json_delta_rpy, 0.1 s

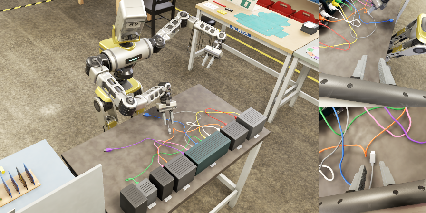R 398 43 51, 47 -17 -86, -33 -94 0, 33. L 278 458 227, 13 -70 -70, -98 -17 -1, 29. Base. Camera 1287 -929 1289, -54 54 -65, 66 75 8

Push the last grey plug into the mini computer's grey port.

{"right": {"position": {"x": 4.2, "y": -1.5, "z": -7.2}}}
